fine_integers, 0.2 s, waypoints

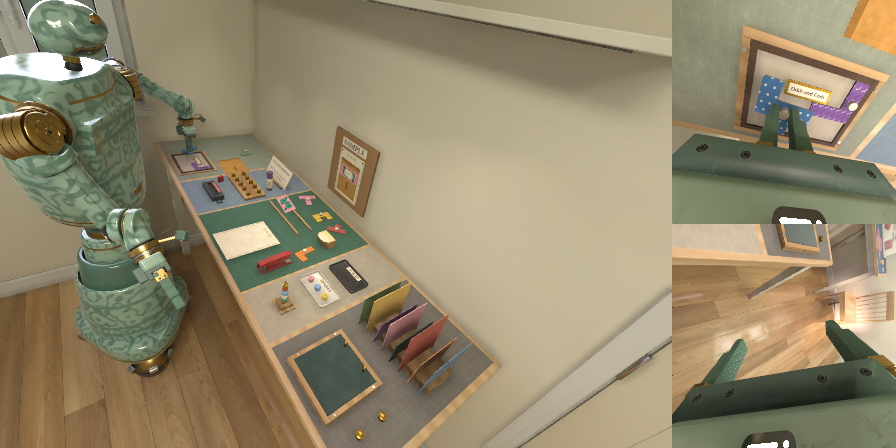R 436 -502 145, 56 -49 -67, 31 -63 72, 110. L 180 499 62, 0 0 -100, 55 -84 0, 14. Base. Camera 671 -994 777, 17 79 -59, 98 -9 15
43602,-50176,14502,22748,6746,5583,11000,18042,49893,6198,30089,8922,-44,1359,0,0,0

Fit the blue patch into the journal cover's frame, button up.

43687,-50186,14426,22828,6741,5506,11000,16887,51186,3861,29844,9706,-47,39,-12,5,1
